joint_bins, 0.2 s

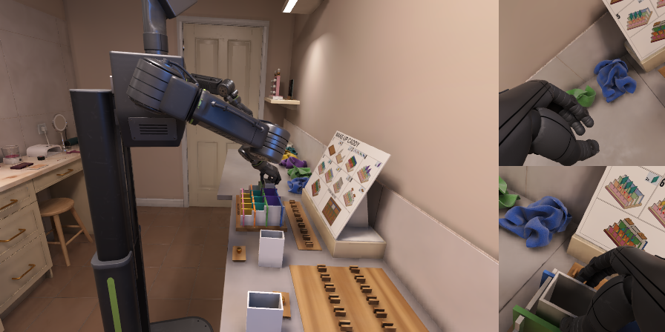R joints 66 -1 -105 85 23 -71 123, 469 162 113, 6 34 -94, 99 -17 1, 36, tips 12 14 104, 20 63 105, 5 63 105, -9 36 47, -18 35 43. L joints 54 104 -57 133 71 -52 40, 401 379 325, 0 0 -100, -100 0 0, 13, tips 13 -26 105, 20 -52 105, 5 -52 105, -9 -34 55, -18 -32 50. Torso joints 935. Base. Camera 146 -783 497, 23 93 -30, 97 -22 4

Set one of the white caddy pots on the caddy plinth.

128 128 128 129 128 128 128 71 127 114 131 129 134 129 128 134 130 128 128 128 128 128 128 128 128 128 128 128 128 128 43 128 128 128 128 128 128 128 128 128 128 128 128 128 128 128 128 128 128 128
